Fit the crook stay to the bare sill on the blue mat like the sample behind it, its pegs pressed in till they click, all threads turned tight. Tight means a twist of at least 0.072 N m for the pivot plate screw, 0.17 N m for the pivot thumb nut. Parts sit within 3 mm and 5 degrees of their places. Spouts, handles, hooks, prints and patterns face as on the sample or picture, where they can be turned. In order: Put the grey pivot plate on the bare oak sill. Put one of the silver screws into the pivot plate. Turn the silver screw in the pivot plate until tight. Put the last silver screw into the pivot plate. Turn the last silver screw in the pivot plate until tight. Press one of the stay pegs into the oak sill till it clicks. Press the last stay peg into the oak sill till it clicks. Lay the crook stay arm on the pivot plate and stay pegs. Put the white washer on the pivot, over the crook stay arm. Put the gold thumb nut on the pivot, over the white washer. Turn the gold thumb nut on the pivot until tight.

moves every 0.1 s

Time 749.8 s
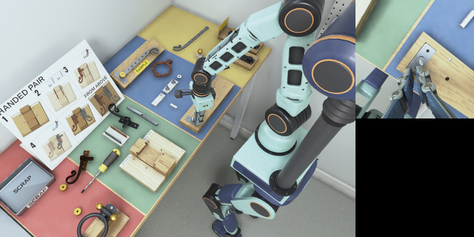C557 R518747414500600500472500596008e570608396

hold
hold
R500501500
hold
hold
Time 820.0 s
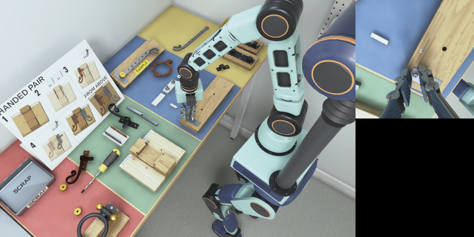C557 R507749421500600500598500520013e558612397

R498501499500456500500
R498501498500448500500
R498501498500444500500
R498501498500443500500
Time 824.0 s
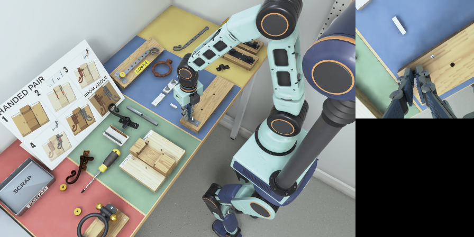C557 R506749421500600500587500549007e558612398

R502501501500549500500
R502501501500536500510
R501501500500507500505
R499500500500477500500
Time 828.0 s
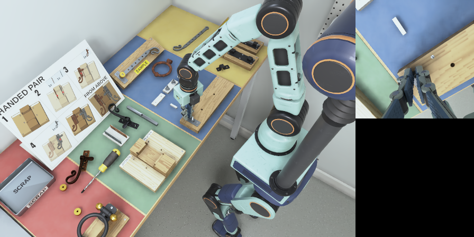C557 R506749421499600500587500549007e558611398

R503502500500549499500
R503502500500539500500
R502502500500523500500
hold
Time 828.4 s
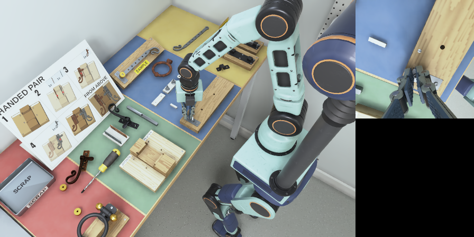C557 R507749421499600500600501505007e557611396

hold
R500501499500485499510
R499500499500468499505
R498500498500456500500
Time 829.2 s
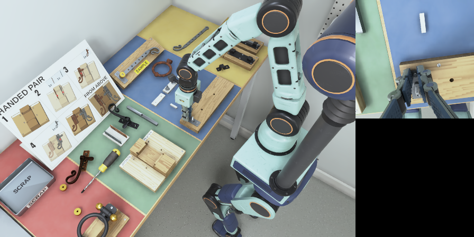C557 R506749420500600500538500592012e558612400

R498501497500445500500
R499501497499451500500
R501501499499464500487
R500502500500494500500
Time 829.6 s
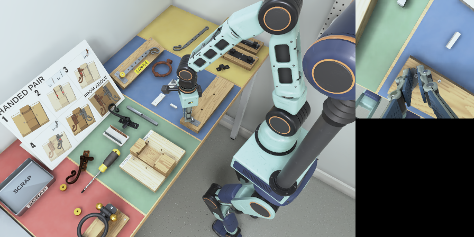C557 R506749419500600500478500598010e560612402

R499503501500524500500
R500502501500544500500
R500502502500554500500
R501502502500557500500
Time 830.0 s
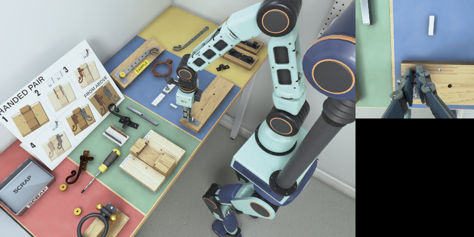C557 R506749420500600500542500591007e558612400

R502502502500557500500
R502502502500557500500
R503502501500556500500
R503502501500550499500
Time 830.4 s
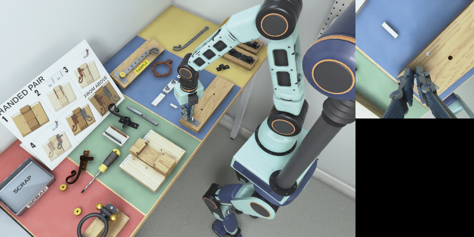C557 R507749421499600500595501532007e558611397

R502502500500537499510
R501501500500507500505
R499500499500477500500
R498501499500457500500
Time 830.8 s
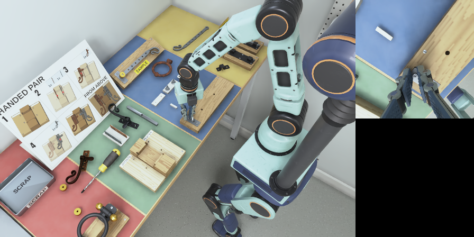C557 R507749421500600500593500536012e558611397

R497501499500448500500
R498501498500445500500
R499501497500444500500
R499501497500444500500
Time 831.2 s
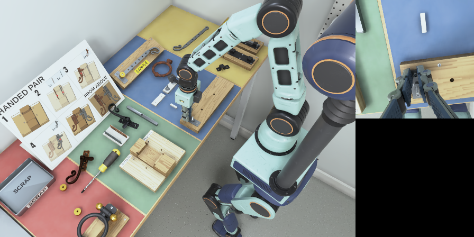C557 R506749420500600500538500592012e558612399

R499501498500445500500
R500501498499452500500
R501501498499464500487
R500502500500494500500
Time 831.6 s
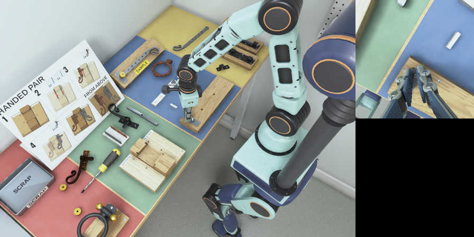C557 R506749419500600500478500598008e559612402

R499503501501524500500
R500503501500544500500
R500503502500554500500
R501503502500557500500
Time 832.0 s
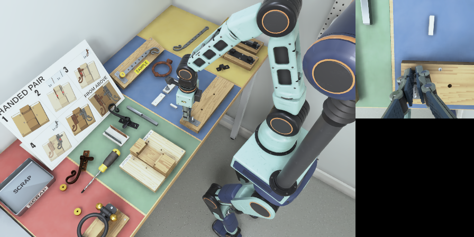C557 R506749420500600500541500591007e558612400

R501503502500557500500
R502503502500558500500
R503503501500556500500
R503503501500549500500
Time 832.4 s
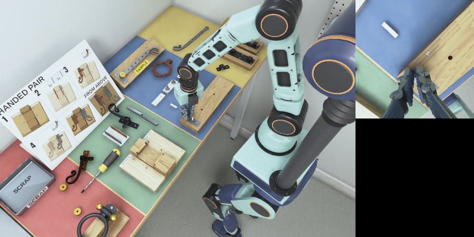C557 R507749421499600500595500532007e557611397

R502503500500540499500
R502503500500524499500
hold
hold
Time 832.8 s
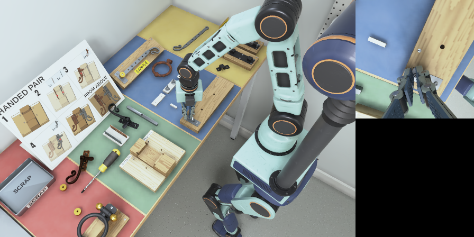C557 R507749421500600500600500506007e557611396

hold
R501501498500489500510
R500500497500475500505
R500500497500464500500
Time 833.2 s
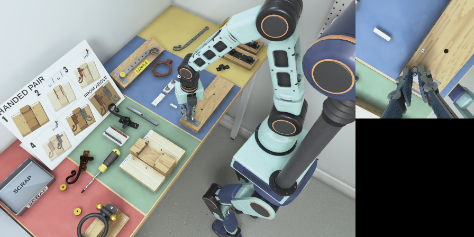C557 R507749420500600500595500531012e558611396

R499501498500457500500
R499501499500455500500
R499501499500455500500
R500501499500454500500
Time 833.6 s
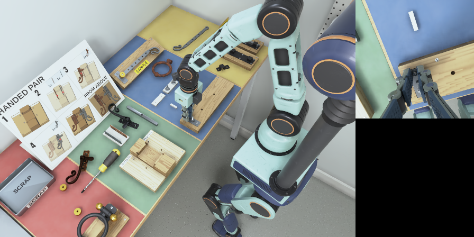C557 R507749420500600500555500583012e558611398

R500501499500454500500
R499501499500461500500
R500501499500471500487
R500502500500493500500
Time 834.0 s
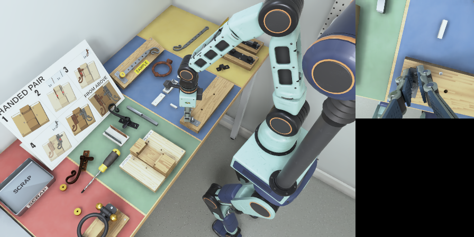C557 R506749419499600500508500600011e559611400

R501503501500517499500
R500503500500536499500
R501503500500548500500
R501503501500554500500
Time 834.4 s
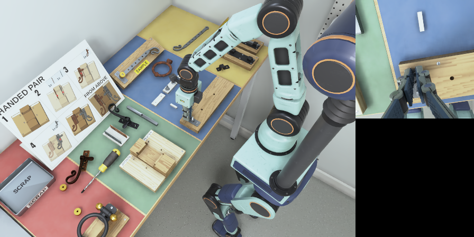C557 R507749420499600500559500581007e558611399

R501503500500553500500
R501503500500543500500
R501503500500530499510
R501502500500507499505
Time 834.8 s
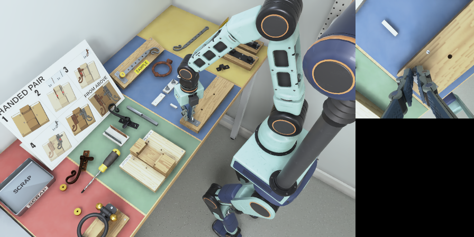C557 R507749420500600500591500541013e557611397

R500501500500484500500
R499501499500466500500
R499501499500454500500
R499501499499449500500
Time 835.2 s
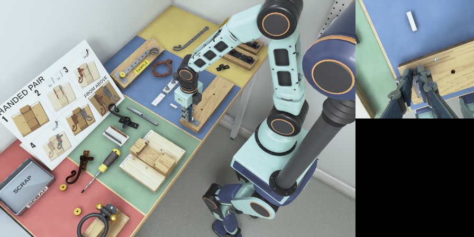C557 R507749420500600500557500582012e558611398

R500501499499449500500
R499501499500458500500
R499501499500471500487
R499502500500494500500
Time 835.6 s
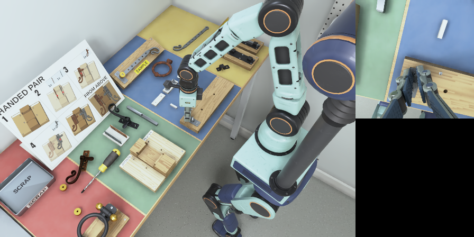C557 R507749419500600500507500600008e559611400

R500503501500518500500
R500503500500537500500
R501503500500548500500
R501503501500553499500
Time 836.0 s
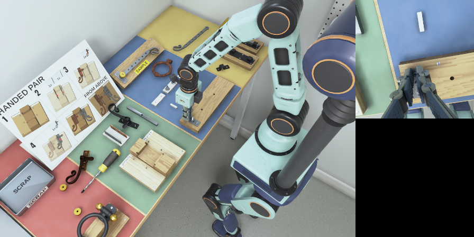C557 R507749420499600500558500581007e558611399

R502503500500552499500
R501503500500544500500
R501503500500530500510
R500502500500507500505
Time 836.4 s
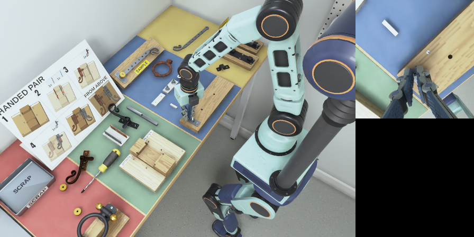C557 R507749420500600500591500541011e558611397

R500500499500485500500
R500501499500466500500
R499501499500454500500
R499501499500448500500
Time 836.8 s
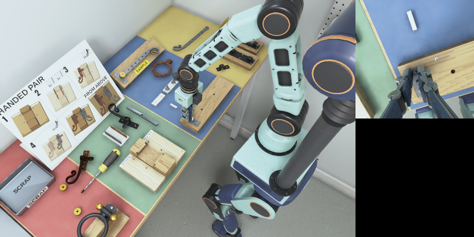C557 R507749420499600500557500582012e558611398

R499501499500449500500
R499501500500458500500
R500501500500472499487
R501502500500495499500
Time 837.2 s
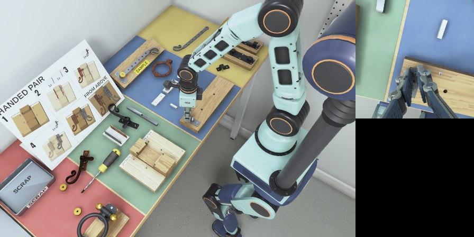C557 R506749419500600500508500600009e559611400

R500503500500517500500
R500503500500536500500
R500503501500548500500
R501503501500554500500
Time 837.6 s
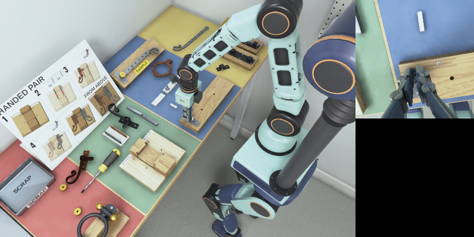C557 R507749420500600500559500581007e558611399

R501503500500553500500
R502503500500543500500
R501503500500532500500
R501503500500519499500
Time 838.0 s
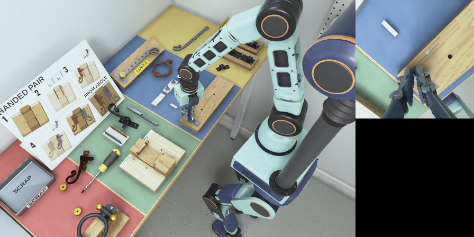C557 R507749420500600500592500538007e558611396

hold
hold
R500502499500490500510
R500500499500477500505
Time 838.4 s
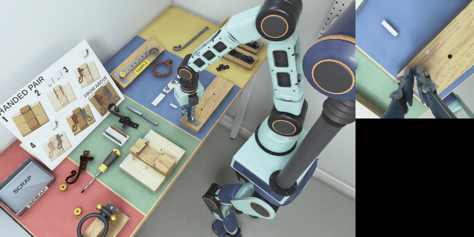C557 R507749420500600500589500546010e557611396

R500500499500463500500
R499501499500453500500
R499501499500449500500
R500501499499450500500
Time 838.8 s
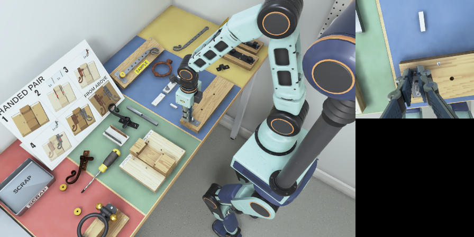C557 R506749420500600500540500592012e558611398

R500501499499458500500
R500501499500471500487
R499502499500494500500
R499503500500517500500
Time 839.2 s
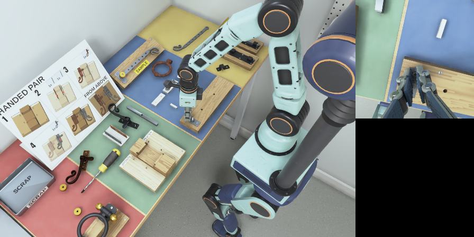C557 R507749420500600500514500599008e559611400

R500503500500537500500
R500503501500548500500
R501503501500553500500
R501503501500552500500
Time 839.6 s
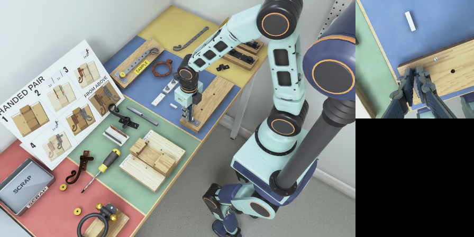C557 R507749420499600500573500568007e558611398

R501503500500544500500
R501503500500532499500
R501503500500518499500
R501503500500508500500
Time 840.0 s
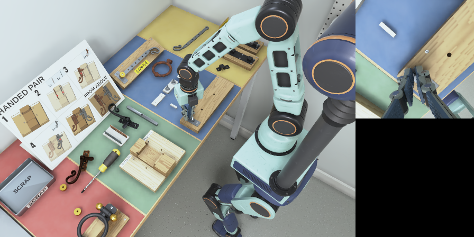C557 R507749420500600500593500536007e557611396

hold
hold
R500502500500489500510
R500500499500476500505
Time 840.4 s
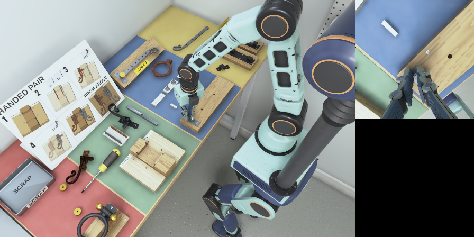C557 R507749420499600500589500546012e558611396

R500500499500463500500
R499501500500454500500
R499501499500449500500
R499501499500449500500
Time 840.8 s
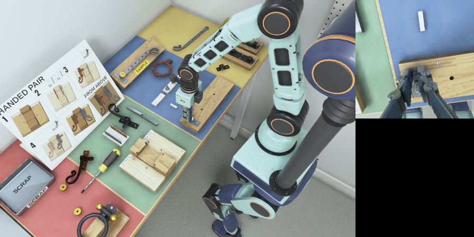C557 R507749419500600500540500592012e559611398

R499501499500457500500
R499501499500472499487
R500502500500494499500
R500503500500518500500
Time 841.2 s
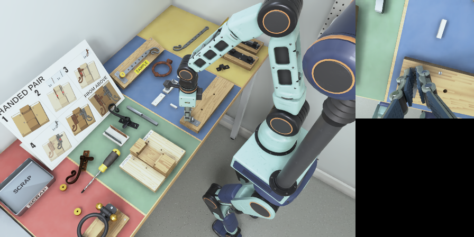C557 R507749420500600500514500599008e559611400

R500503500500537500500
R500503501500548500500
R501503501500553500500
R501503501500552500500
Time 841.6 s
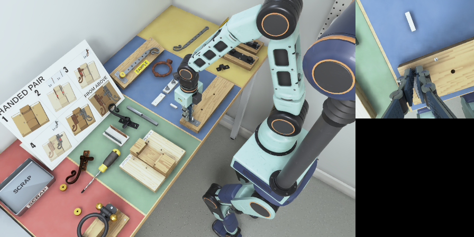C557 R507749420500600500573500568007e558611398

R501503500500543500500
R501503500500533499500
R501503499500519499500
hold
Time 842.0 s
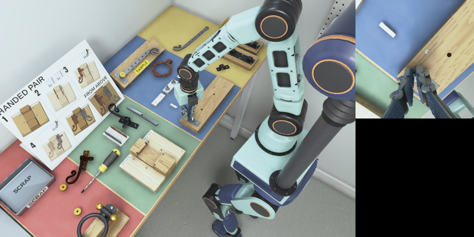C557 R507749420500600500593500536007e557611396

R501503499500502500500
hold
hold
R501502500
R501500500500501500510
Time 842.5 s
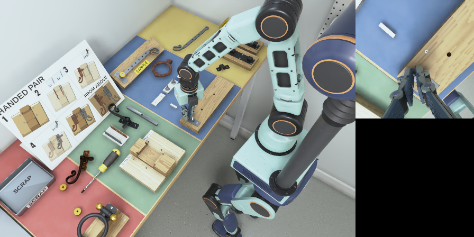C557 R507749420500600500593500536007e557611396

R501500499500501500507
hold
R499501500
hold
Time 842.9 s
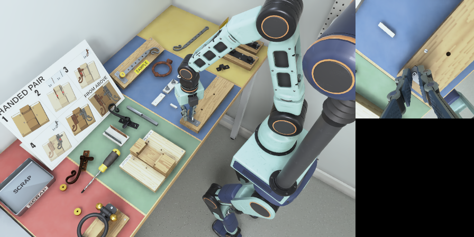C557 R507749420500600500594500535014e558611396

hold
R500500500
R500496500
R500490500
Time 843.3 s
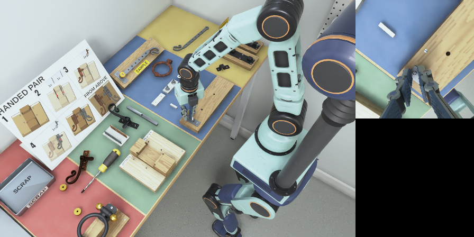C557 R507748420500600500594500535014e558611396

R500480500
R499472501500500500507
R496473507500498500500
R492479515500495500500
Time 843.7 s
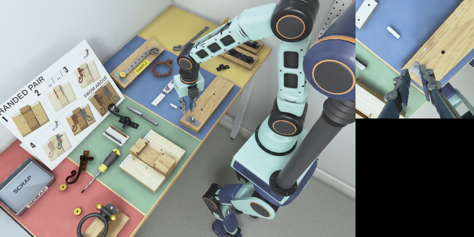C557 R506737422500600500593500537021e565609393

R486489525500490499500
R481496534500485500500
R478500541500483500500
R477500544500482500500
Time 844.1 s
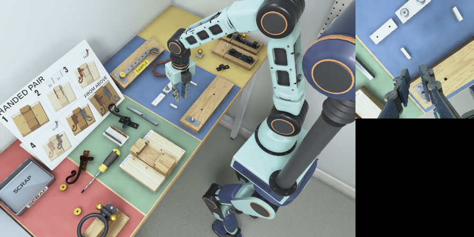C557 R498735437500600500582500557021e559611398

R476500545500481500500
R476501544500481500500
R478502541500481501500
R481504535501483501500
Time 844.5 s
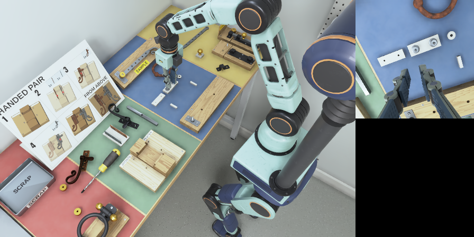C557 R488736456500600499563501577021e549618410

R487511525501489501500
R492518514
R496518506
R498513502
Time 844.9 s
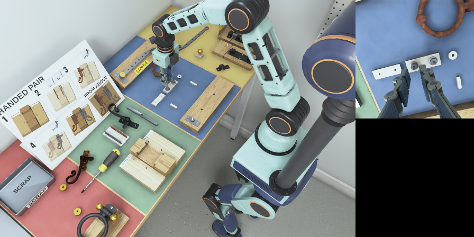C557 R485743461500600500558500581021e544623416

R500506500
hold
hold
R499505498
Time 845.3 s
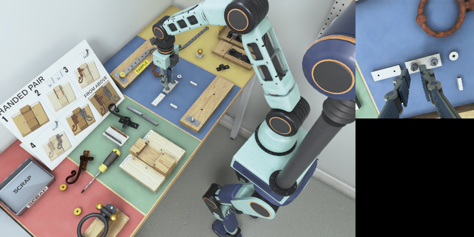C557 R485744461500600500558500581021e543624417

R499510498
R499514499
R500515500
R500514499
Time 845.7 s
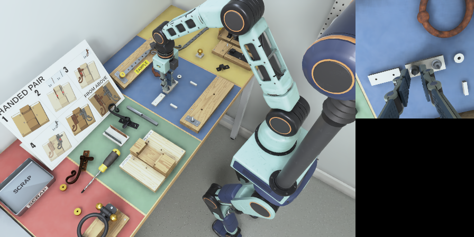C557 R485750461500600500558500581021e541626418

R500511500
R500507500
hold
hold
hold
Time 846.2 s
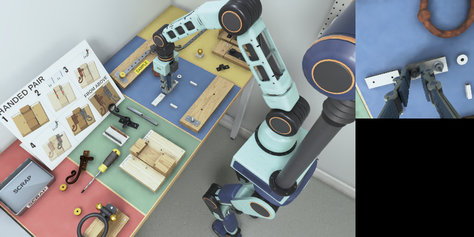C557 R485752461500600500558500581021e540627419

R500499500500500500479
hold
R500500500
hold
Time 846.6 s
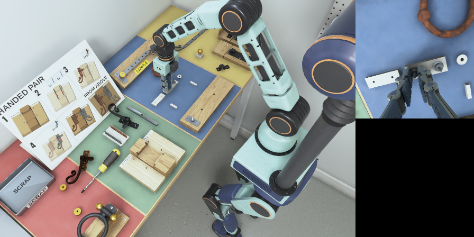C557 R485752461500600500558500581013e540627419

hold
hold
R500498500
R500493500
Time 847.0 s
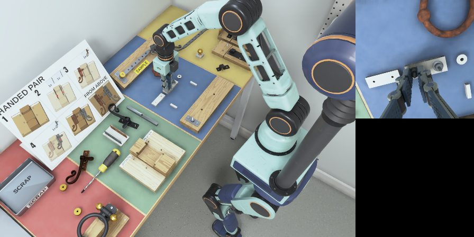C557 R485751461500600500558500581012e540627419

R501484499
R503474498
R509470493
R518472485
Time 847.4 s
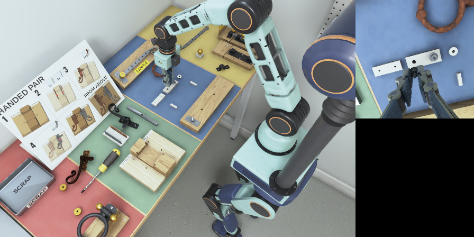C557 R488740459499600500558500581012e545622415

R527480477
R534490471
R538496468
R540499467
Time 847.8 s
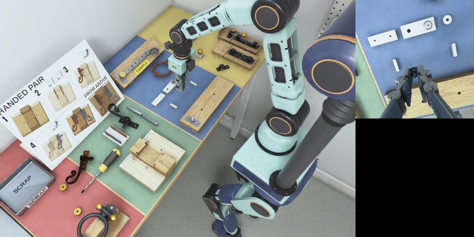C557 R503736446499600501558500581012e557613405

R539500467
R537500469
R531503474
R522509481
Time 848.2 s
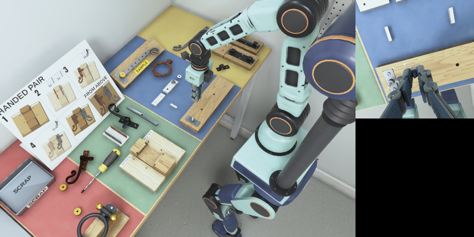C557 R517737434499600500558500581012e570608396

R513512489
R506512495
R502509499
hold
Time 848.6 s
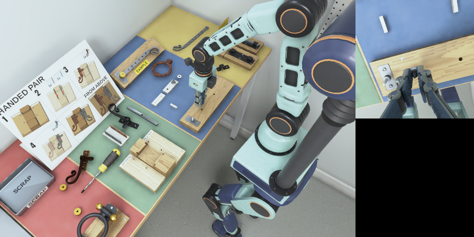C557 R520742432500600500558500581012e569608396

hold
R500500500
hold
R501502499
R504504498
